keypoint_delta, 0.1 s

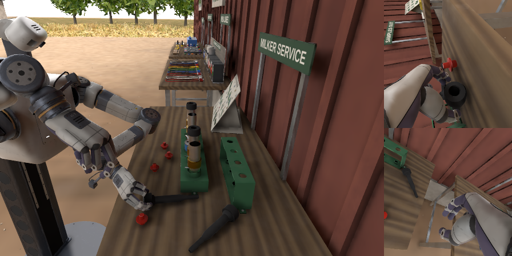R -203 306 431, -1 100 -1, 98 1 -22, 24, tips 15 27 124, 24 66 125, 6 67 125, -10 40 66, -21 39 59. L -155 599 668, 78 59 20, -25 0 97, 66, tips 15 -6 125, 24 -87 125, 6 -87 125, -10 -40 66, -21 -39 60. Base. Camera 641, 1 43 90, 100 -1 0

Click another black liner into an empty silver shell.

R500500500t500500500i500501501m500500500r500500500l500500500 L500510500499501504501500496t500500500i500501500m500500500r500500500l500500500
